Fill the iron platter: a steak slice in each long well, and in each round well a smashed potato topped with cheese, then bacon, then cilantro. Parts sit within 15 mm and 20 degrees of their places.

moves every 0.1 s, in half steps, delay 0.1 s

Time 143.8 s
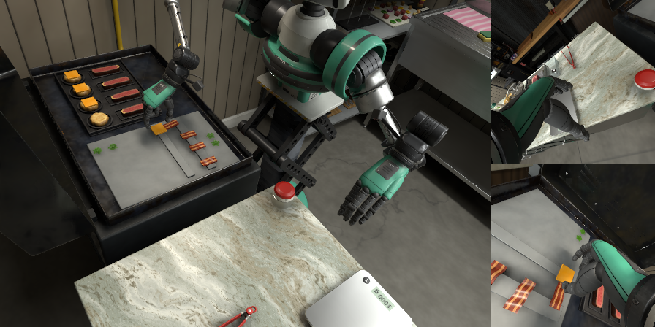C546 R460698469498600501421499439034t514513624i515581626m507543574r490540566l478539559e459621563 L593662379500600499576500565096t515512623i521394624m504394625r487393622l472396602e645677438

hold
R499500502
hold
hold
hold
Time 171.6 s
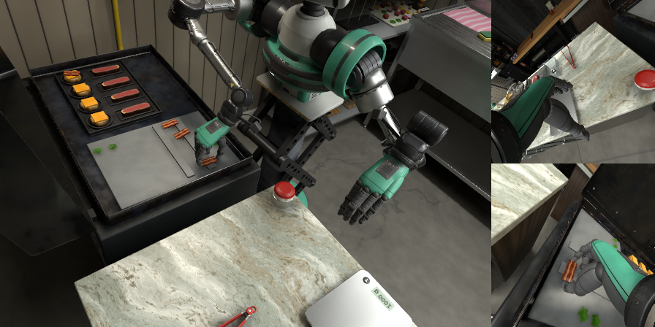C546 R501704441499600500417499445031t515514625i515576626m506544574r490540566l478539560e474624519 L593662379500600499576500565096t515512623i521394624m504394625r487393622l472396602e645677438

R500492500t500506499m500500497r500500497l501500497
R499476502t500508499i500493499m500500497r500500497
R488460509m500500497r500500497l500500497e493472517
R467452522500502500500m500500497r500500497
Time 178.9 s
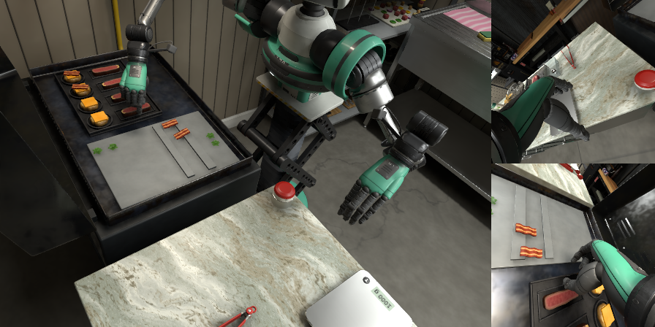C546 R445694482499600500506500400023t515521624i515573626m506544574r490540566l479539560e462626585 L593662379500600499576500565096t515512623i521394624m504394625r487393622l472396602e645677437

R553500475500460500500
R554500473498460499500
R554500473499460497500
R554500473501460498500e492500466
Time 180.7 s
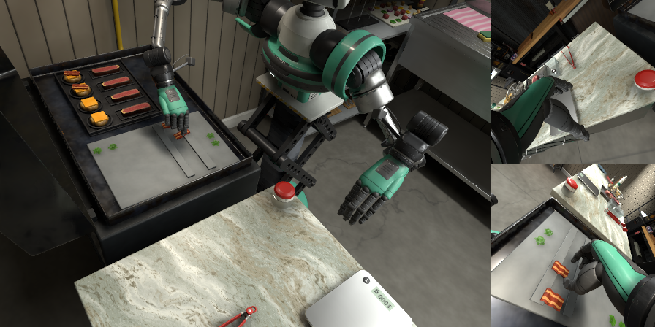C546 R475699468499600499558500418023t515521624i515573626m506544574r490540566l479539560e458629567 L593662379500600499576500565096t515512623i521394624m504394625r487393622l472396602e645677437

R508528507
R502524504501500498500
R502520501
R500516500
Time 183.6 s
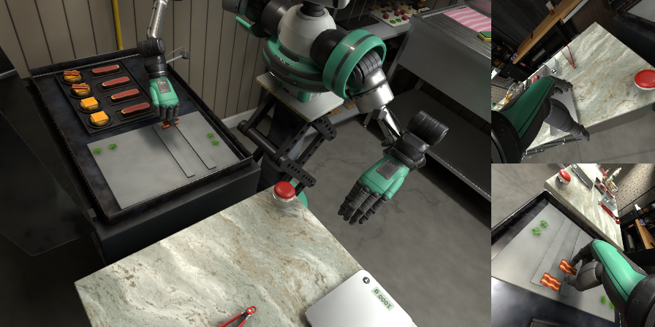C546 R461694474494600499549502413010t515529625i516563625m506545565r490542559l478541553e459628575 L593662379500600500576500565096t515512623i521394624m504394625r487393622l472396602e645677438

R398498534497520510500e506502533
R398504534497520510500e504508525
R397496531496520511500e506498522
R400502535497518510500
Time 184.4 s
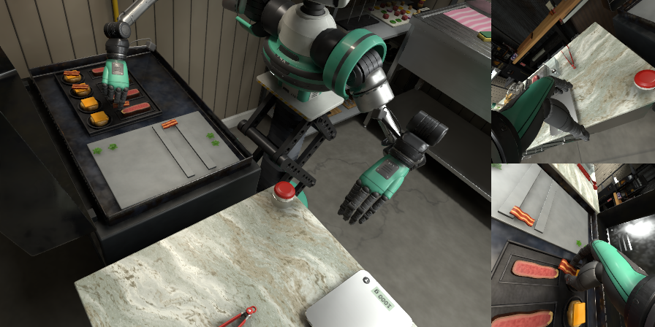C546 R420694487481598497524501403010t515529625i516563625m506545565r490542559l478541553e461630582 L593662379500600499576500565096t515512623i521394624m504394625r487393622l472396602e645677438

R402500531497516510500e498502492
R406500532498512508500
R419502525499508506500
R439508518
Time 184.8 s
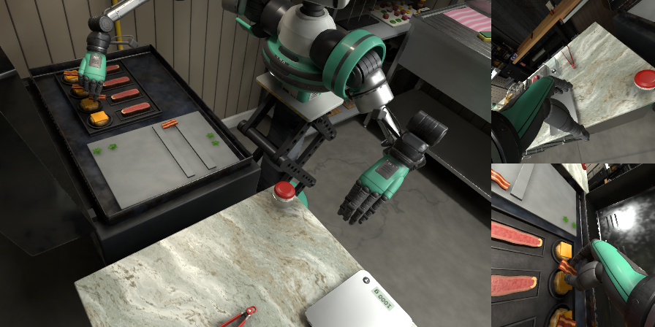C546 R401695493475597497515501401010t515529625i516563625m506545565r490542559l478541553e460631579 L593662379500600499576500565096t515512623i521394624m504394625r487393622l472396602e645677437

R464508511
R484506507
hold
hold
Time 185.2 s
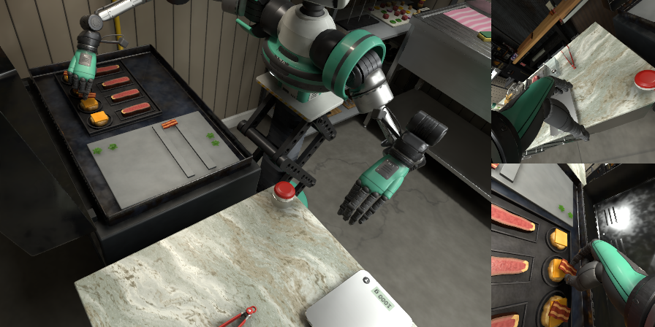C546 R396696495475597497515501401010t515529625i516563625m506545565r490542559l478541553e460633577 L593662379500600499576500565096t515512623i521394624m504394625r487393622l472396602e645677437

hold
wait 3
R502514501
R503526502t501506499i501495499
R503524502t500502500i500498500
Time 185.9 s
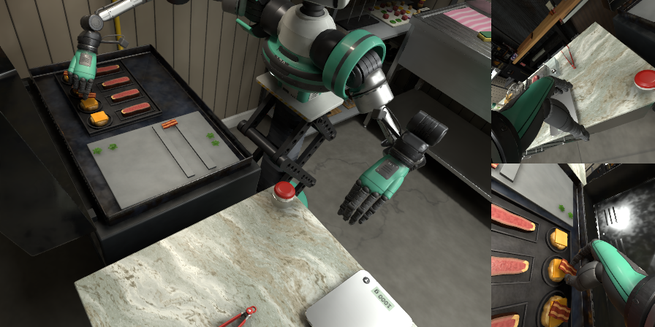C546 R396698495475597497514501401010t515529625i516563625m506545565r490542559l478541553e460634577 L593662379500600499576500565096t515512623i521394624m504394625r487393622l472396602e645677437

R502510501t500499500i500501500
Rt500499500
Rt500498500i500502500
Rt500498500i500502500
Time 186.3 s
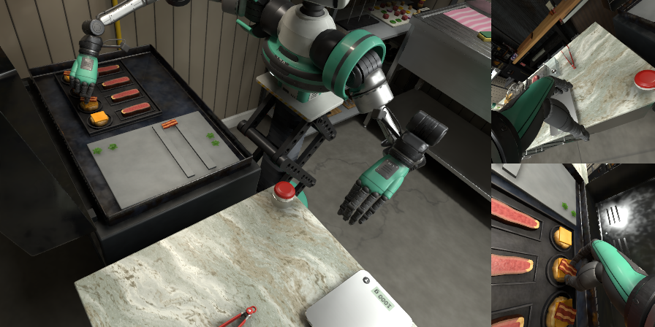C546 R396700495475597497514501401013t515527625i516565626m506545565r490542559l478541553e460634577 L593662379500600499576500565096t515512623i521394624m504394625r487393622l472396602e645677437

Rt500495500i500506500m500500501r500500501l500500501
Rt500495499i499508499m500500502r500500503l500500502
Ri499508499m500497505r500500504l501498505
Rt500500499i499502500m500499507
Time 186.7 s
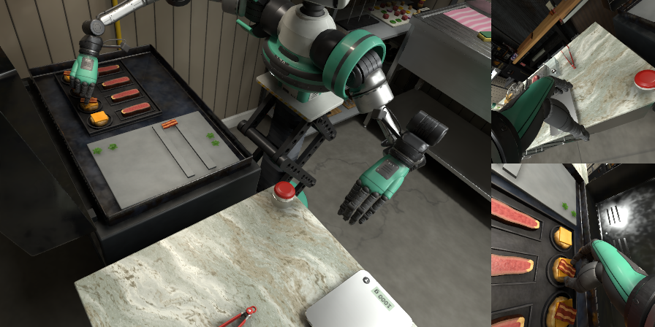C546 R396700495475597497515501401021t515523624i515572625m506545567r490542561l478541554e460634577 L593662379500600499576500565096t515512623i521394624m504394625r487393622l472396602e645677437

R508486498t500499500i500501500m500500506
R518466497501498498500i500499500r499500502l500500502
R544460491503494495500m500500502e507474520
R575470485503488490500r500500502e506476522
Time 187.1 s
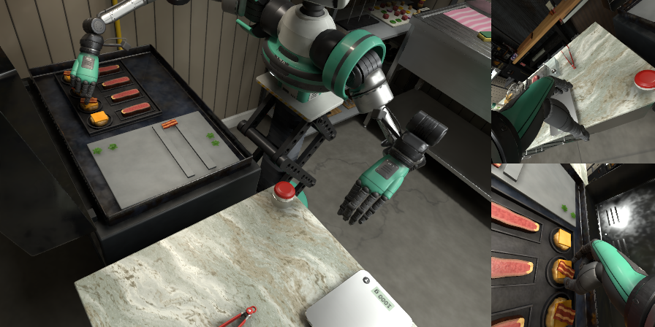C546 R399696495475597497515501401022t515521624i515573625m506544573r490541564l479539559e460632579 L593662379500600499576500565096t515512623i521394624m504394625r487393622l472396602e645677437

R598486482504484489500r500499501
R606494480504482489500r500499501
R606498480504482489500r500499501
R606500480504482489500
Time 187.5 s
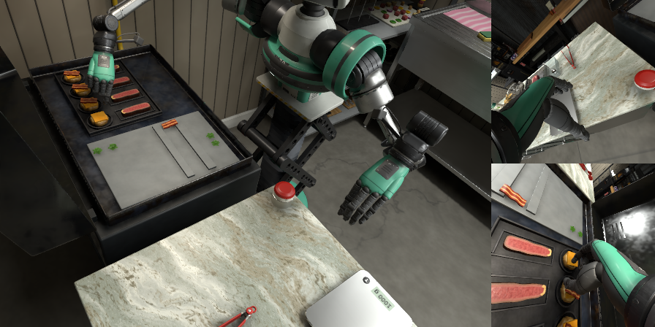C546 R418693491482598498526502403022t515521624i515573625m506543574r490541565l479539559e461630584 L593662379500600500576500565096t515512623i521394624m504394625r487393622l472396602e645677437

R606500480505482487500e503490506
R606500480505482487500
R607498478505482487500
R606502480505482487500
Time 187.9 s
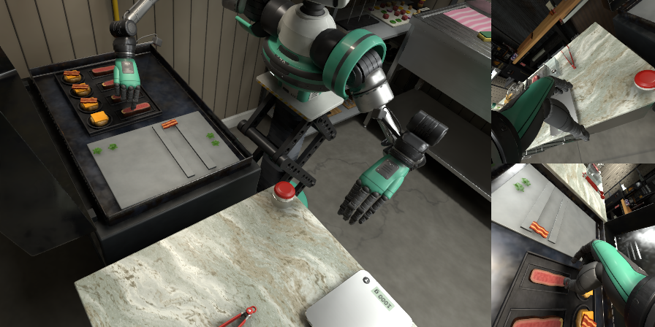C546 R440693487490600499538503407022t515521624i515573625m506543574r490540566l479539559e462628584 L593662379500600499576500565096t515512623i521394624m504394625r487393622l472396602e645677438

R606500480504484489500
R603504481504484489500e496492484
R586518482502488492500e496494484
R560532488e496502484
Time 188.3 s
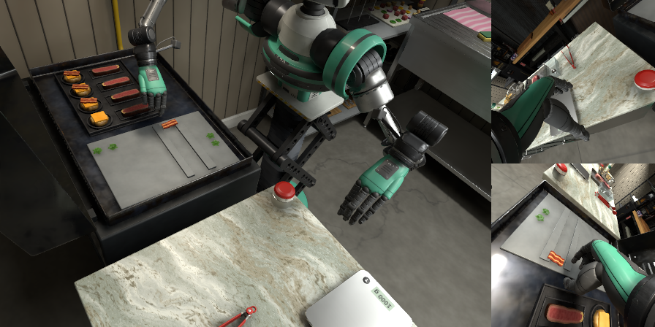C546 R461694483497600502548503413022t515521624i515573625m506543574r490540566l479539559e461627581 L593662379500600499576500565096t515512623i521394624m504394625r487393622l472396602e645677438

R531530495e498508492
R512516500e499508495
hold
hold
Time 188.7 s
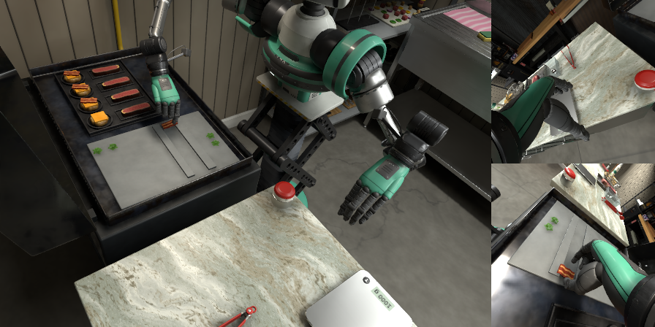C546 R467699482498600502549502413022t515521624i515573625m506543574r490540566l479539559e460629580 L593662379500600499576500565096t515512623i521394624m504394625r487393622l472396602e645677438

hold
hold
hold
R500510500
R501520498
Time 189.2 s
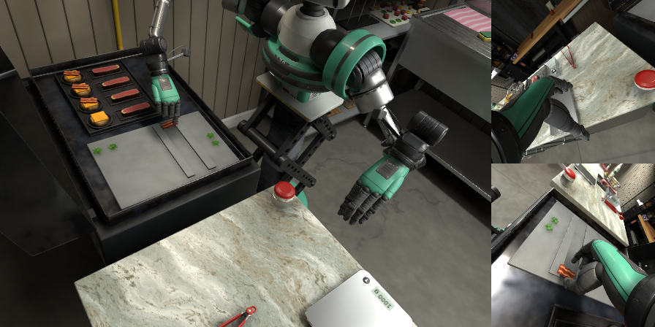C546 R467699482498600502549502413022t515521624i515573625m506543574r490540566l479539559e460629580 L593662379500600499576500565096t515512623i521394624m504394625r487393622l472396602e645677438

R501526498
R499524497
R498520499
R500514500
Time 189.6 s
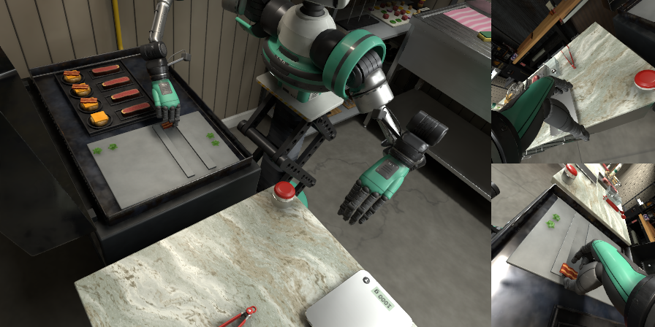C546 R467704481499600502549502413022t515521624i515573625m506543574r490540566l479539559e460631579 L593662379500600499576500565096t515512623i521394624m504394625r487393622l472396602e645677438

hold
R500502500
hold
R500500500
hold
Rt500505500i500496500
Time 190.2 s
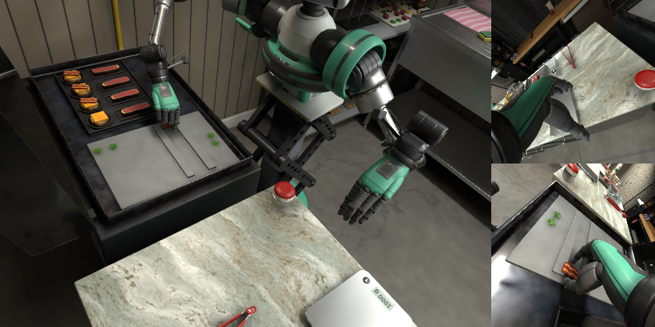C546 R467705481498600502549502413022t515521624i515573625m506543574r490540566l479539559e460631579 L593662379500600499576500565096t515512623i521394624m504394625r487393622l472396602e645677438

R499498502
Ri500496500
Rt500504500i500496500
R500500500i500496500
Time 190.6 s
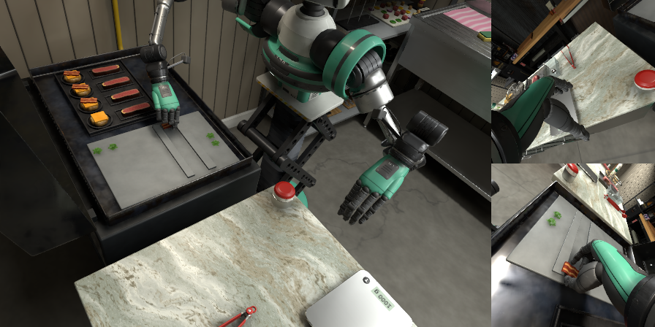C546 R467705481498600502549502413015t515526624i515569625m507543574r490540566l479539559e460631579 L593662379500600499576500565096t515512623i521394624m504394625r487393622l472396602e645677438

Rt500504500i500496500
Rt500504500i500496500
Rt500501500i500496500
Rt500502499i500498499
R500498500t501506498i501495498m500500497r500500497l500500498
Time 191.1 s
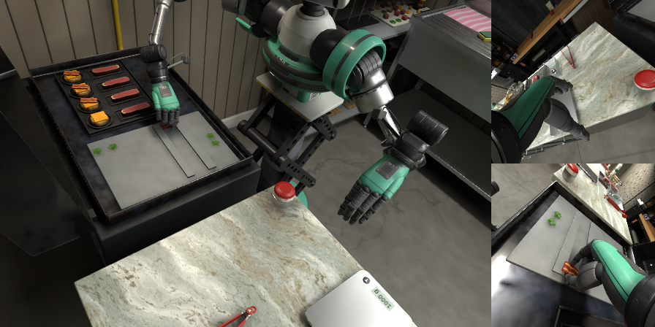C546 R467705481498600502549502413011t515529624i515565625m507543574r490540566l479539559e460631579 L593662379500600499576500565096t515512623i521394624m504394625r487393622l472396602e645677438

R500488500
R498472499i501495499m500500497r500500497l501500497
R488456500499506502500m500500497r500500497
R475448500498512503500t500505499m500500497l501501498
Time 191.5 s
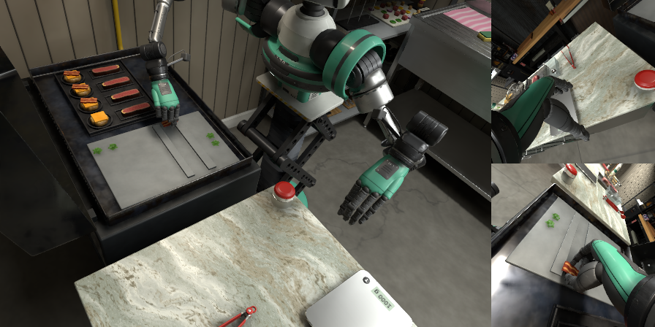C546 R466700481498600502548502412009t515530624i515565625m507543570r490540562l479539556e460630580 L593662379500600499576500565096t515512623i521394624m504394625r487393622l472396602e645677438

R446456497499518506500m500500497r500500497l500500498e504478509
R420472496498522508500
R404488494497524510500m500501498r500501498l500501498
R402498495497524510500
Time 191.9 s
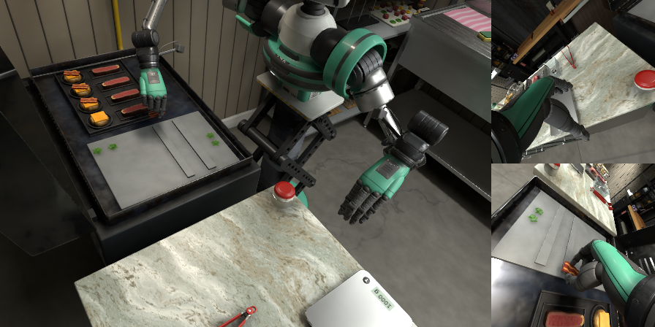C546 R452694480493600500535503406009t515530624i515565625m507544567r490540559l479540554e461627581 L593662379500600500576500565096t515512623i521394624m504394625r487393622l472396602e645677438

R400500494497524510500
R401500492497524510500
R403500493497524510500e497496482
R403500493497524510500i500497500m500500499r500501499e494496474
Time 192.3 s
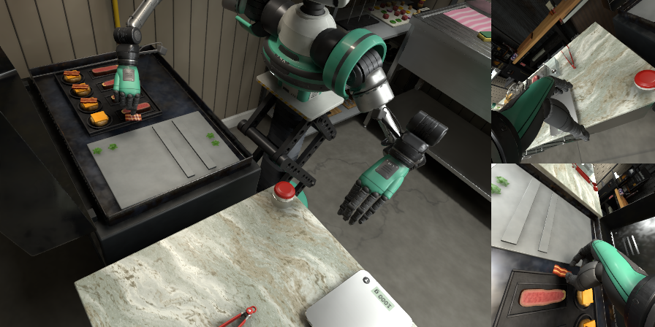C546 R432694479487599500519502402003t515534623i516561624m507544566r490541559l479541553e460628578 L593662379500600499576500565096t515512623i521394624m504394625r487393622l472396602e645677438

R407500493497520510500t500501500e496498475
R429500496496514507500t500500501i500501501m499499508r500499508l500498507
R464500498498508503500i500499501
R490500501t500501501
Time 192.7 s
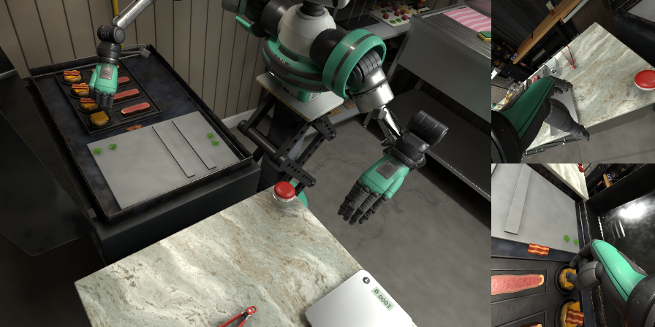C546 R417694478483599500508501400002t515535624i516561625m506543572r490540565l478539558e459628574 L593662379500600499576500565096t515512623i521394624m504394625r487393622l472396602e645677438

Rt500503501i500497501
R500500500500500500500t500503500i500496500
Rt500494500i499505500
Rt500487500i499512500
